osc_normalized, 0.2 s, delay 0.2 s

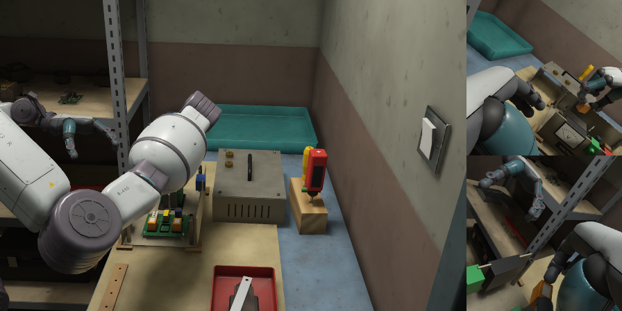R 565 -142 933, 1 17 -99, -1 99 17, 11, tips 24 35 133, 26 78 135, 9 55 79. L 417 44 936, 7 -92 -39, -100 -7 0, 105, tips 21 5 153, 30 -121 155, 6 -121 154. Base. Camera 76 -1203 1549, 50 74 -45, 84 -54 3

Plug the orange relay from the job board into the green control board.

[-0.137, -0.267, -0.033, 0.009, 0.010, -0.288, 1.00, 0.000, 0.000, 0.000, 0.000, 0.000, 0.000, 0.000, 0.000, 0.000, 0.000, 0.000, 0.000, 0.000, 0.000, 0.000, -0.77, 0.000, 0.000, 0.000, 0.000, 0.000, 0.000, 0.000, 0.000, 0.000, 0.000, 0.000, 0.000]
